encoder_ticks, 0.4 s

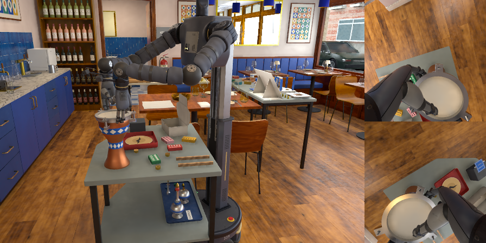R joints 55 20 -59 73 62 -88 134, 593 -58 305, 2 73 -68, -3 -68 -73, 89, tips 15 -6 125, 24 99 125, 6 98 125, -10 40 66, -21 39 60. L joints 54 19 -55 70 60 -90 127, 598 64 305, -3 -74 -68, -2 -68 74, 90, tips 15 6 125, 24 -99 125, 6 -98 125, -10 -40 66, -22 -39 60. Torso joints 930. Base. Camera 1029 1344 666, -51 -81 -30, -85 53 0
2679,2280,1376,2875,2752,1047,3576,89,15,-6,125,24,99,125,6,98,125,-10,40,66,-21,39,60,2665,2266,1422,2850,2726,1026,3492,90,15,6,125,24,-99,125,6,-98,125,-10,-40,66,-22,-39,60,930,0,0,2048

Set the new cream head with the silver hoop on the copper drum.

2675,2284,1376,2875,2762,1060,3569,88,15,-7,124,23,98,126,7,98,126,-10,41,67,-21,39,60,2659,2268,1427,2848,2735,1035,3484,88,15,7,124,23,-100,125,6,-95,126,-10,-40,66,-22,-39,60,929,0,0,2048
